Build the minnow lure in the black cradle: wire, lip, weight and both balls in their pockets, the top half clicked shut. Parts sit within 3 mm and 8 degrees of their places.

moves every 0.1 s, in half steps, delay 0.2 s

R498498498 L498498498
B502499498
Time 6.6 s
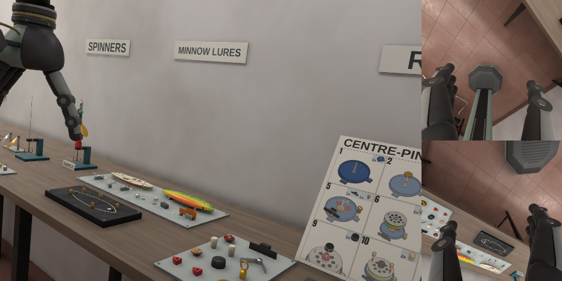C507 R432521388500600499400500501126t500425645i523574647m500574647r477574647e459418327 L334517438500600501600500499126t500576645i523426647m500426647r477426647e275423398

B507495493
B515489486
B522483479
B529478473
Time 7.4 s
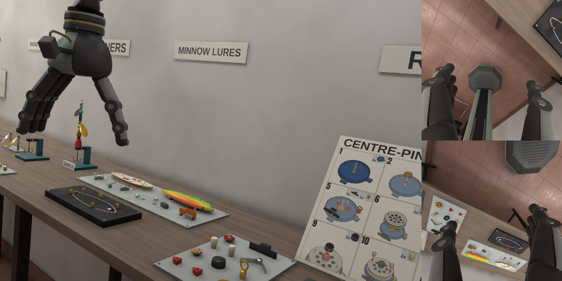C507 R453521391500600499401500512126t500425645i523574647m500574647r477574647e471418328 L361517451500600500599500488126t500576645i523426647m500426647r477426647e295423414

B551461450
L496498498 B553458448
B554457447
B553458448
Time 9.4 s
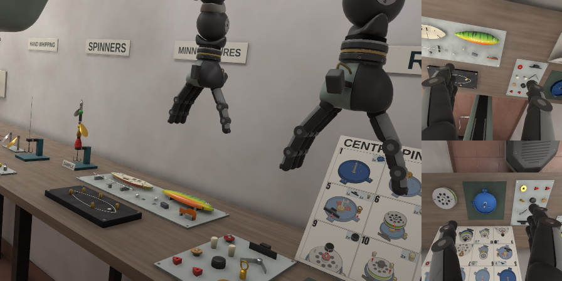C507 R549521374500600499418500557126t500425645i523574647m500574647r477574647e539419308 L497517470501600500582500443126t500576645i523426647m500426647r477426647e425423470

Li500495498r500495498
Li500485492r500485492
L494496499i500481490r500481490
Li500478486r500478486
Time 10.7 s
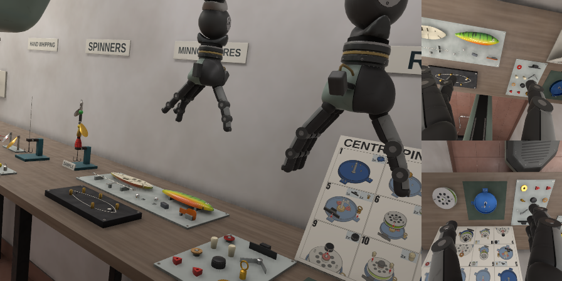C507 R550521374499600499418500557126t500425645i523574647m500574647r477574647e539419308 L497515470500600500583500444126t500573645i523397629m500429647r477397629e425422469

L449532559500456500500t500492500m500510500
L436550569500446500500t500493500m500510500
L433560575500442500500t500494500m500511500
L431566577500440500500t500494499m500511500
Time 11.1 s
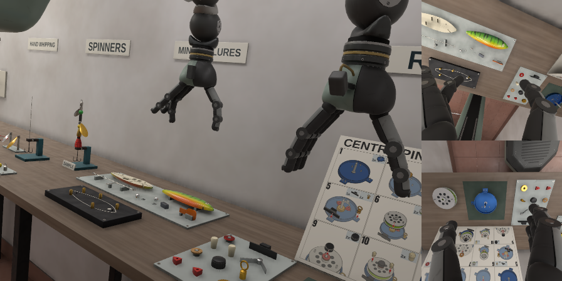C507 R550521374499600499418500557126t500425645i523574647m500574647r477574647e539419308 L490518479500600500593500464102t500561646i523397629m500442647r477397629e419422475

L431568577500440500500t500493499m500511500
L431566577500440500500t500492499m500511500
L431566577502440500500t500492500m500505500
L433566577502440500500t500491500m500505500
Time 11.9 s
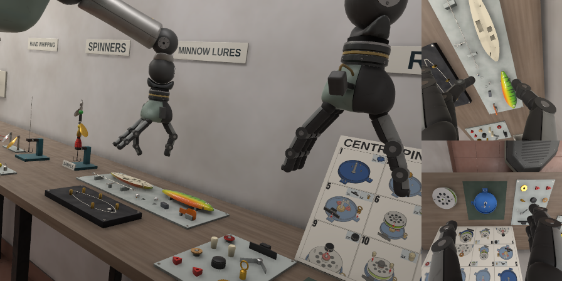C507 R550521374499600499418500557126t500425645i523574647m500574647r477574647e539419308 L462547513500600500586500552066t500545645i523397629m500462647r477397629e398444490

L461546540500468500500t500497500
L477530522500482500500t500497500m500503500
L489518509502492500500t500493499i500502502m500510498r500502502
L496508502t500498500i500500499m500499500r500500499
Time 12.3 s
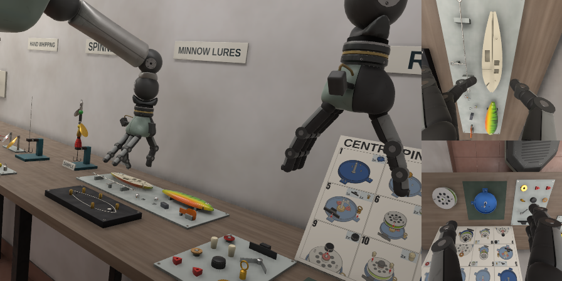C507 R550521374499600499418500557126t500425645i523574647m500574647r477574647e539419308 L451560526501600499563500578061t500543645i523397629m500464647r477397629e395454490

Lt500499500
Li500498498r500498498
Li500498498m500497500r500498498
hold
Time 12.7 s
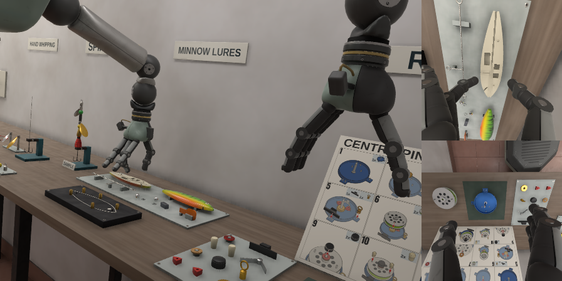C507 R550521374499600499418500557126t500425645i523574647m500574647r477574647e539419308 L450563528500600500560500580055t500539645i523400632m500466646r477400632e395456490

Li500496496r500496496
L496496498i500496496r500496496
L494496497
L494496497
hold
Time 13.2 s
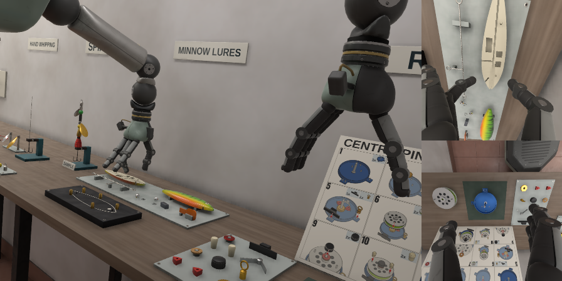C507 R550521374499600499418500557126t500425645i523574647m500574647r477574647e539419308 L450563528500600500560500580058t500539645i523401632m500463647r477401632e395456490

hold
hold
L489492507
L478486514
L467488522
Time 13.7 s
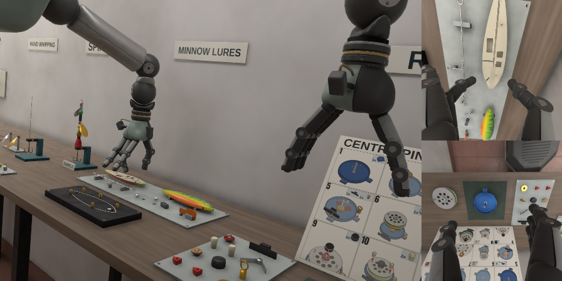C507 R550521374499600499418500557126t500425645i523574647m500574647r477574647e539419308 L450563527500600500560500580058t500539645i523401632m500463647r477401632e394456490

L463498526
L469506521
L483510510498500500500
hold
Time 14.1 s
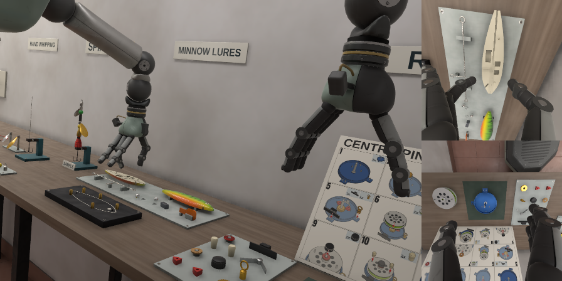C507 R550521374499600499418500557126t500425645i523574647m500574647r477574647e539419308 L444561532500600500560499580058t500539645i523401632m500463647r477401632e391455491

hold
hold
hold
L496510500
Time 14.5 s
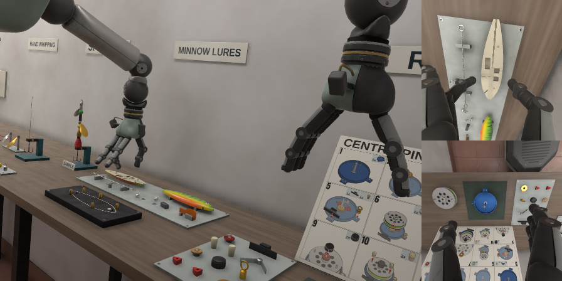C507 R550521374499600499418500557126t500425645i523574647m500574647r477574647e539419308 L442563534500600499560500580058t500539645i523401632m500463647r477401632e391456491

L496520500
L496528498
L498530498
L498528498
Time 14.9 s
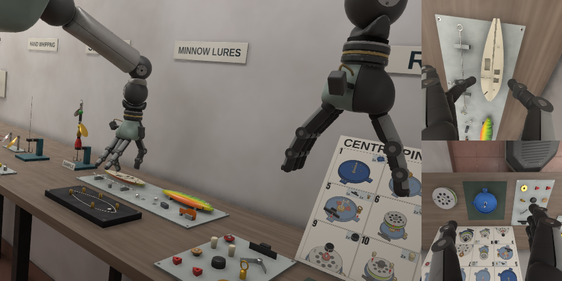C507 R550521374499600499418500557126t500425645i523574647m500574647r477574647e539419308 L442565534500600500560500580058t500539645i523401632m500463647r477401632e392457490

L496524498
L496518498
L496510498
L496506498
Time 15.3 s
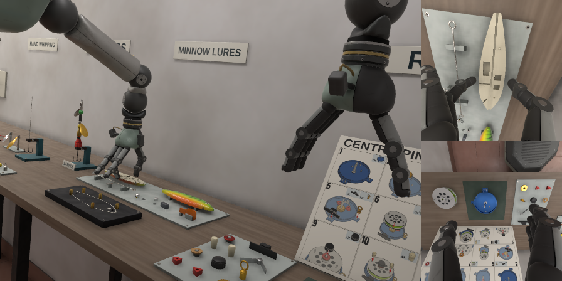C507 R550521374499600499418500557126t500425645i523574647m500574647r477574647e539419308 L442571534500600499560500580058t500539645i523401632m500463647r477401632e395462488

hold
hold
hold
Lt500497500i500496497m500503500r500496497
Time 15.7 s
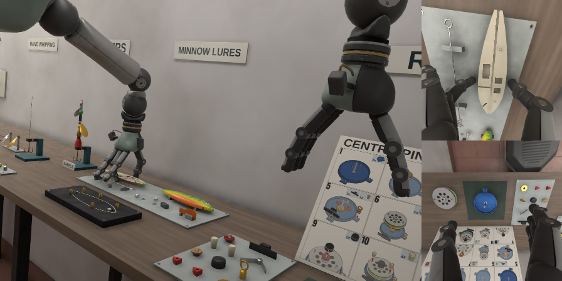C507 R550521374499600499418500557126t500425645i523574647m500574647r477574647e539419308 L442573534500600500560500580058t500539645i523401632m500463647r477401632e396463488

Lt500493500m500507500
L496496498t500490500m500510500
Lt500488500m500511500
Lt500498500i500501500m500504499r500501500
Lt500496499i500504503m500510498r500504503
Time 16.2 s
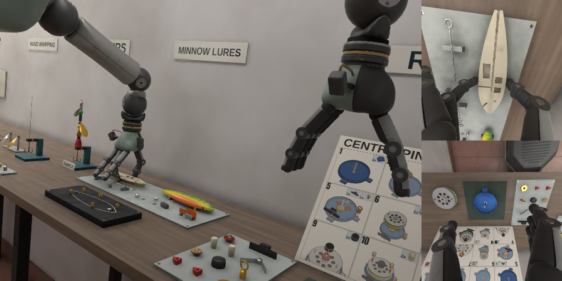C507 R550521374499600499418500557126t500425645i523574647m500574647r477574647e539419308 L442573533500600500560500580046t500533645i523398629m500469647r477398629e396463488

Lt500495498i500506505m500513496r500506505
Li500506505m500511497r500506505
L498494498t500491498i500506505m500512497r500506505
L498486500i500507505r500507505
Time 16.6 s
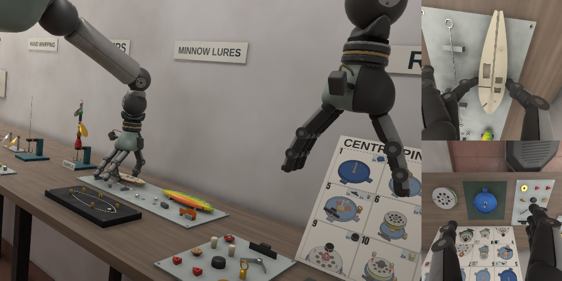C507 R550521374499600499418500557126t500425645i523574647m500574647r477574647e539419308 L442573534500600500560500580045t500533645i523402633m500471646r477402633e395463488

L497472494i500507504r500507504
L494458481i500507504r500507504
L494452461500502500500i500507504r500507504
L491460437i500507504r500507504
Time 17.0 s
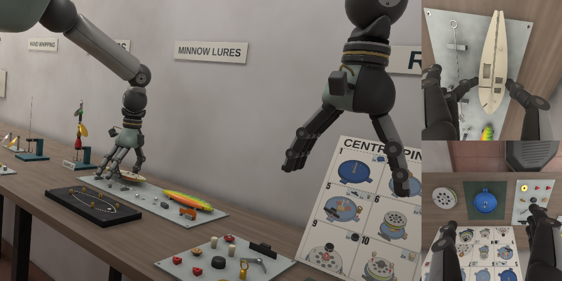C507 R550521374499600499418500557126t500425645i523574647m500574647r477574647e539419308 L442569533500600500560500580044t500533645i523411639m500471646r477411639e394461489

L490472412i500507504r500507504
L490484396500502500500i500506503r500506503
L491494388
L491500388
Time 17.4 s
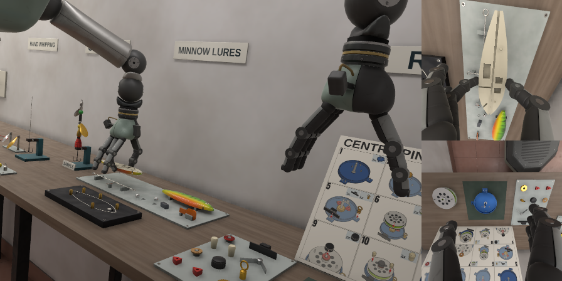C507 R550521374499600499418500557126t500425645i523574647m500574647r477574647e539419308 L441562518500600500561500580044t500533645i523418643m500471646r477418643e381454494

L491500388498502500500
L490498392
L490498390500502500500e504506498
L490500396500502500500
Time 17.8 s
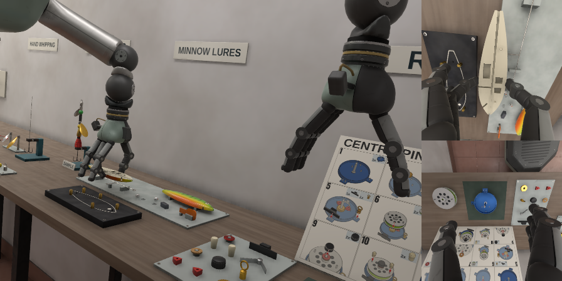C507 R550521374499600499418500557126t500425645i523574647m500574647r477574647e539419308 L439561493500600500562500579044t500533645i523421644m500471646r477421644e374455495

L490500408
L492502431
L495506457500502500500
L496512481
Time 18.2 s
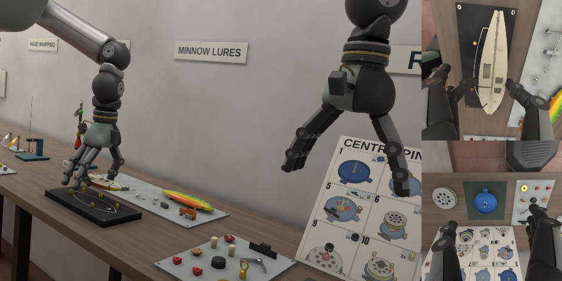C507 R550521374499600499418500557126t500425645i523574647m500574647r477574647e539419308 L437562472500600501562499578044t500533645i523421644m500471646r477421644e375457494

L496512496
L498506500498500500500
hold
hold
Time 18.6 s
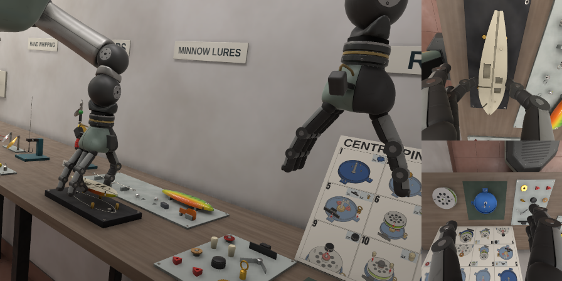C507 R550521374499600499418500557126t500425645i523574647m500574647r477574647e539419308 L437564468500600501563500578044t500533645i523421644m500471646r477421644e376459494

hold
L498502500
L498508498502500502500
L496510498
L498508498502500502500
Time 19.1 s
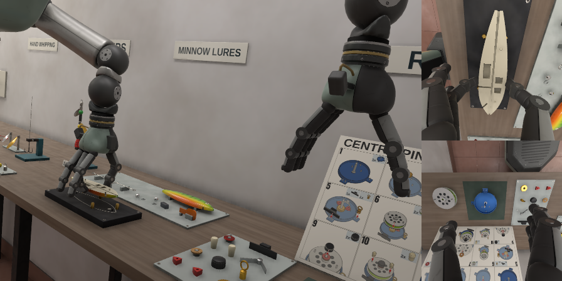C507 R550521374499600499418500557126t500425645i523574647m500574647r477574647e539419308 L437565468500600500563500578044t500533645i523421644m500471646r477421644e376459494

L498508498
L496510498
L496510500
L498510500
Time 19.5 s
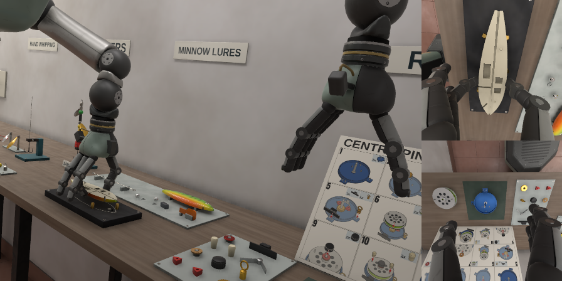C507 R550521374499600499418500557126t500425645i523574647m500574647r477574647e539419308 L437567468498600501563500578044t500533645i523421644m500471646r477421644e379461493

L498508500
L498508500
L498508500
L498510500
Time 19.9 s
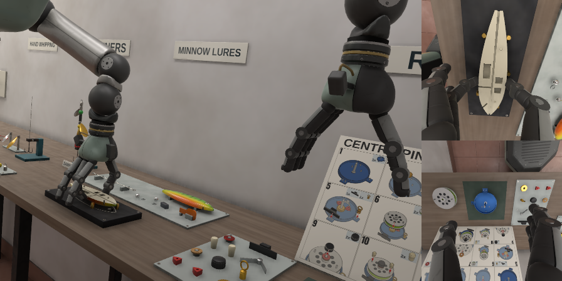C507 R550521374499600499418500557126t500425645i523574647m500574647r477574647e539419308 L437569468498600501563500578044t500533645i523421644m500471646r477421644e379462493

hold
L496500498
hold
hold
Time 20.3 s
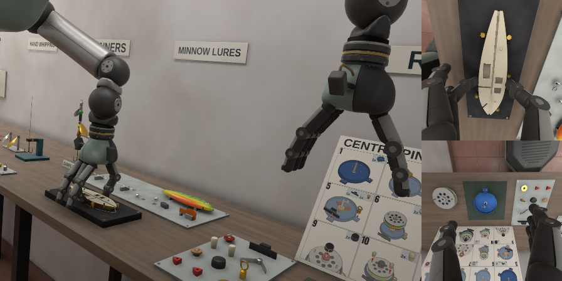C507 R550521374499600499418500557126t500425645i523574647m500574647r477574647e539419308 L437571468498600501563500578044t500533645i523421644m500471646r477421644e379463492

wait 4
Lt500495499m500507499
Lt500499500m500501500
Lt500501500m500499500
hold
Lt500501500
Lt500501500m500499500
Lt500504500m500497500
Lt500504500
hold
hold
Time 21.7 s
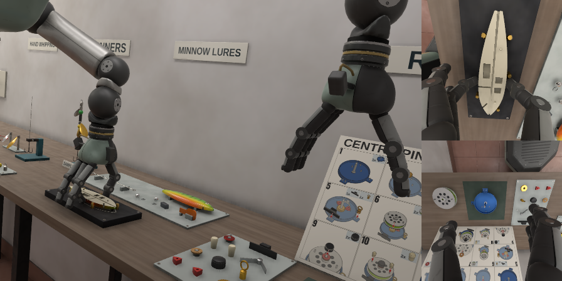C507 R550521374499600499418500557126t500425645i523574647m500574647r477574647e539419308 L437571468498600501563500578050t500535645i523421644m500468647r477421644e379463492

L498496500t500501500
L498488500
L498478500t500499500i500491495m500499500r500491495
L498470500i500486492r500486492
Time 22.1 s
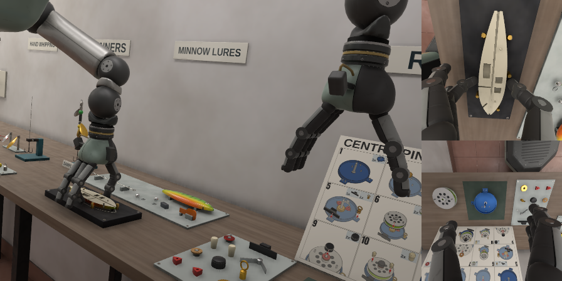C507 R550521374499600499418500557126t500425645i523574647m500574647r477574647e539419308 L437570468498600501563500578054t500538645i523421644m500466647r477421644e379463492

L498468502i500486492m500499500r500486492
L498474500i500488492m500499500r500488492
L496482500i500490493r500490493
Li500492494r500492494
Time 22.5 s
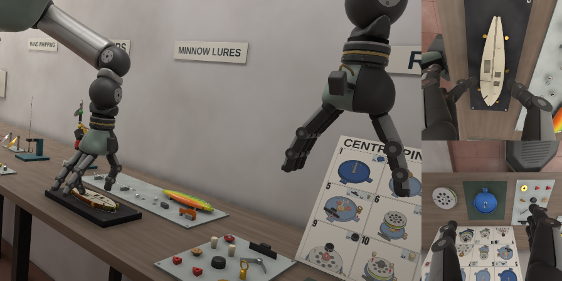C507 R550521374499600499418500557126t500425645i523574647m500574647r477574647e539419308 L437565468498600501563500578054t500537645i523407637m500466646r477407637e378460493

L498496500i500495496r500495496
hold
hold
hold
hold
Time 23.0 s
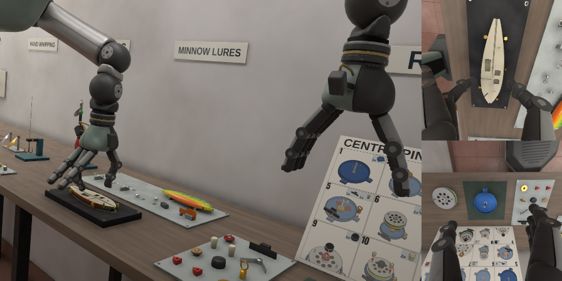C507 R550521374499600499418500557126t500425645i523574647m500574647r477574647e539419308 L437563468498600501563500578055t500537645i523398630m500465646r477398630e378459494

L498500500
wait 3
Lt500504501m500495501
Lt500515504m500484503
Lt500528503m500472502
Lt500531500m500468499
Lm500477497
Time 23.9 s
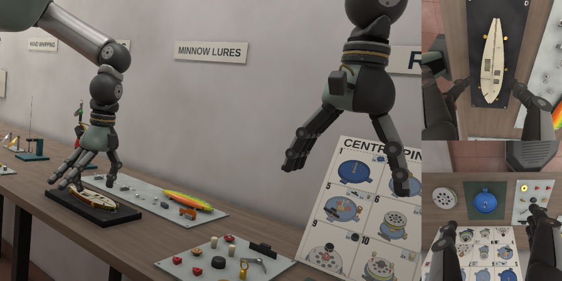C507 R550521374499600499418500557126t500425645i523574647m500574647r477574647e539419308 L437563468498600501563500578073t500546647i523398630m500455649r477398630e378459493

Lt500515496
hold
Lt500505498
Lt500501499m500501500
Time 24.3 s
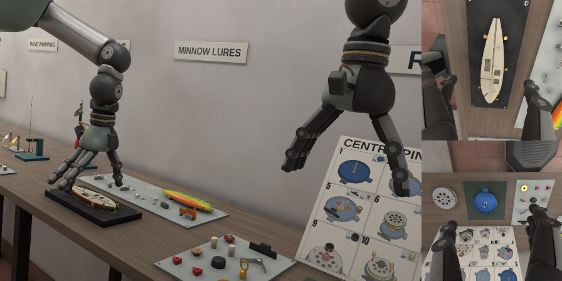C507 R550521374499600499418500557126t500425645i523574647m500574647r477574647e539419308 L437563468498600501563500578126t500572646i523398630m500427647r477398630e378459493

L498492500t500496500m500504500
L498482500t500492500m500508500
L497480510t500490500m500509500
L495484524498500502500t500490500m500510500
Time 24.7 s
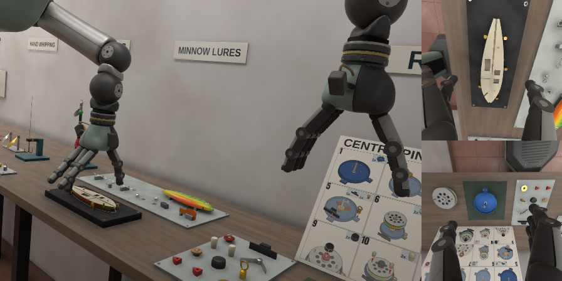C507 R550521374499600499418500557126t500425645i523574647m500574647r477574647e539419308 L437562468498600501563500578124t500572645i523398630m500430647r477398630e378459494

L497490546496500502500t500491500m500510500
L497494566496500502500t500493500m500511500
L495498582494500503500t500494499m500511499
L493500594494500503500t500494499m500511499
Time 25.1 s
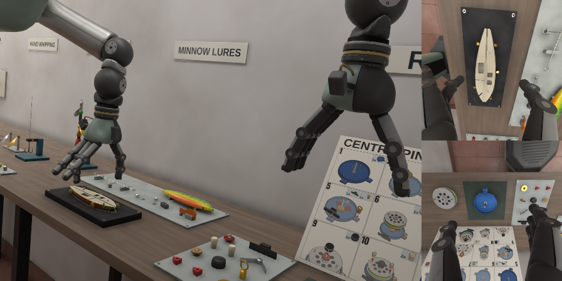C507 R550521374499600499418500557126t500425645i523574647m500574647r477574647e539419308 L437559475497600499563502578100t500560646i523398630m500443647r477398630e376456494

L495502600494500503500t500493499m500511496
L495506598494500503500t500492500m500511492
L495516596494500503500t500492500m500511488
L494526590496500504500t500491497m500510488
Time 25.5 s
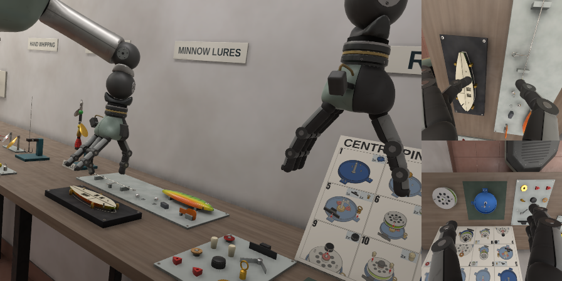C507 R550521374499600499418500557126t500425645i523574647m500574647r477574647e539419308 L436560496494600494563508577078t500553645i523398630m500457644r477398630e374454495

L494536574496500504500t500491494m500509492
L495540558t500491491m500509496
L498532534500500500500t500491488m500510499
L496520516t500491489m500511500
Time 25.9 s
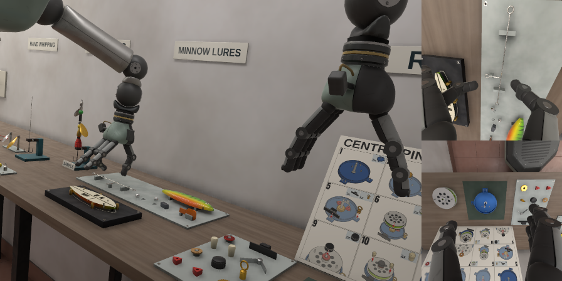C507 R550521374499600499418500557126t500425645i523574647m500574647r477574647e539419308 L436566514491599489563514577054t500543641i523398630m500471631r477398630e383457493

L496510504t500491493m500511500
Lt500492497m500505500
Lt500493500m500504500
Lt500494500
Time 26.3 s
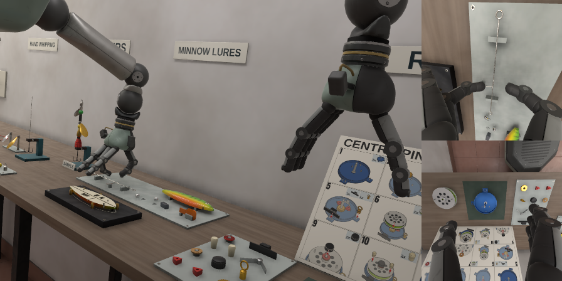C507 R550521374499600499418500557126t500425645i523574647m500574647r477574647e539419308 L435570517491599489563514577030t500531629i523398630m500483631r477398630e388461491

Lt500493500m500502500
hold
Lt500495500
Lt500495500
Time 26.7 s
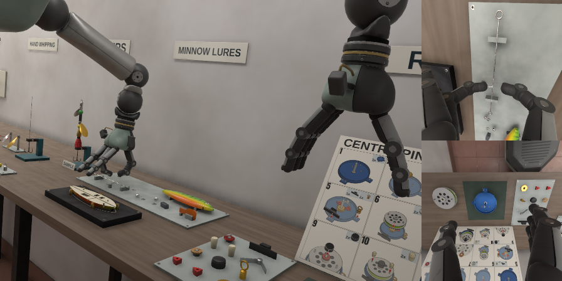C507 R550521374499600499418500557126t500425645i523574647m500574647r477574647e539419308 L436570517492599489563514577020t500523629i523398630m500485631r477398630e388461491

hold
L498510498t500498500
L498522498500498500500t500499499m500504498
L496524498t500499500m500501500
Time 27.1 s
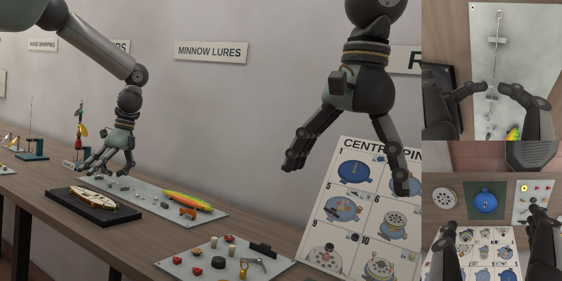C507 R550521374499600499418500557126t500425645i523574647m500574647r477574647e539419308 L436570518492599489563513577015t500519629i523398630m500486631r477398630e388461491

L496516498
L496508500t500498500m500498501
Lt500498500
hold
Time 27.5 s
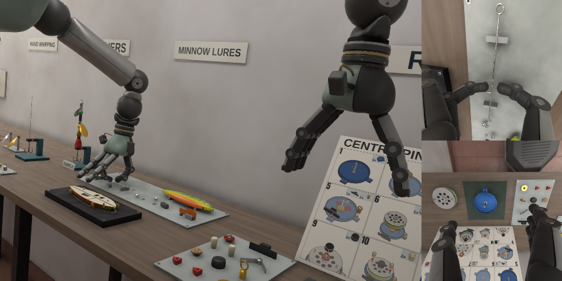C507 R550521374499600499418500557126t500425645i523574647m500574647r477574647e539419308 L436575517491599489562514577013t500518629i523398630m500487630r477398630e390464490

L498498498
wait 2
Lt500497500m500503500
Lt500495500m500505500
L498498498t500495500m500505500
Lt500496500m500505500
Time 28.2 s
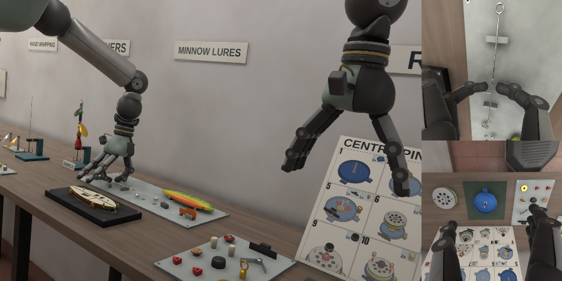C507 R550521374499600499418500557126t500425645i523574647m500574647r477574647e539419308 L436575517492599489562514577010t500515629i523398630m500487631r477398630e390464490

Lt500496500m500505500
Lt500496500m500505500
L496496500t500496500
L496492500t500500499m500502499
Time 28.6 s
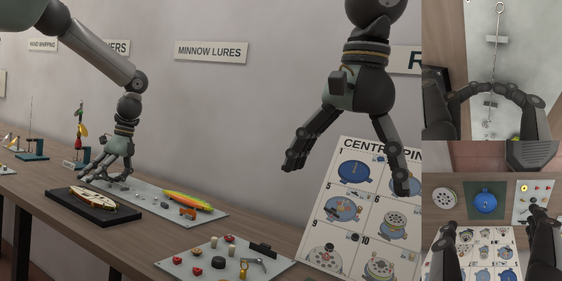C507 R550521374499600499418500557126t500425645i523574647m500574647r477574647e539419308 L436575517492599489562514577000t500510629i523398630m500493631r477398630e390464490

L496486500t500499498i500502501m500504497r500502501
L496478500t500497497i500505504m500506496r500505504
L498474500t500497498i500506505r500506505
L496478498i500506505r500506505
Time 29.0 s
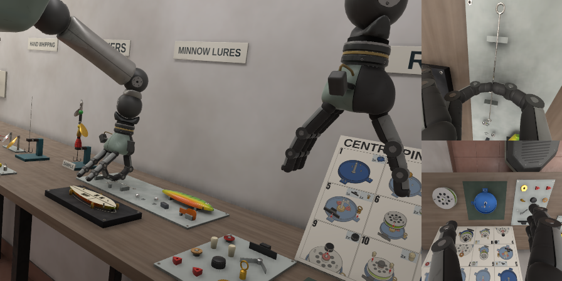C507 R550521374499600499418500557126t500425645i523574647m500574647r477574647e539419308 L436573517492599489562514577000t500509629i523400631m500495630r477400631e389463490

L496484500i500506505r500506505
L498492500i500507505r500507505
hold
hold
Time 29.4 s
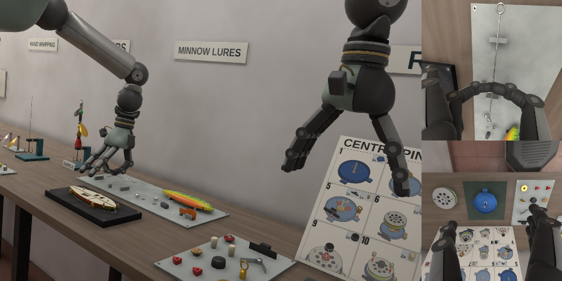C507 R550521374499600499418500557126t500425645i523574647m500574647r477574647e539419308 L435569517492599489562514577000t500509628i523406637m500496630r477406637e387460491

Li500502501r500502501
L497496494i500503501r500503501
L498490484
L498486468i500504502r500504502e485486506
L496490443i500504502r500504502e477488507
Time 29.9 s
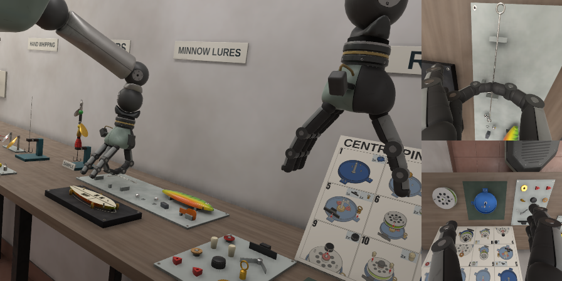C507 R550521374499600499418500557126t500425645i523574647m500574647r477574647e539419308 L436569517491599489562514577000t500509628i523412640m500496630r477412640e387460491

L495494421500500498500
L496496407502500498500
L497498403502500498500
L500500397502500498500
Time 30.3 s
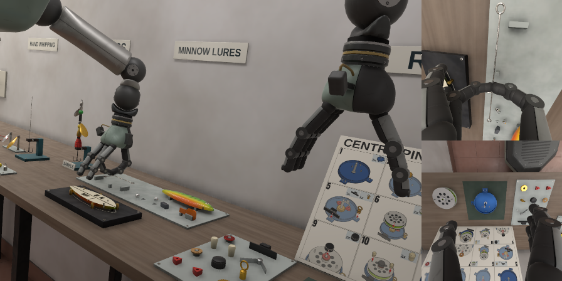C507 R550521374499600499418500557126t500425645i523574647m500574647r477574647e539419308 L436567505492599490562513577000t500509628i523417642m500496630r477417642e381458493

L497500401
L499498405500500498500
L497500417500500498500
L497504437
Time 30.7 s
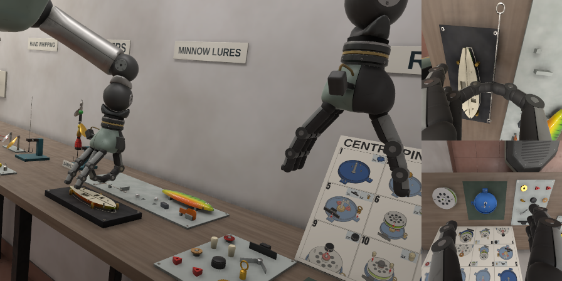C507 R550521374499600499418500557126t500425645i523574647m500574647r477574647e539419308 L435567484493599492562511578000t500509628i523417642m500496630r477417642e376460494

L497506459
L498510480
L497510492500500500500
hold
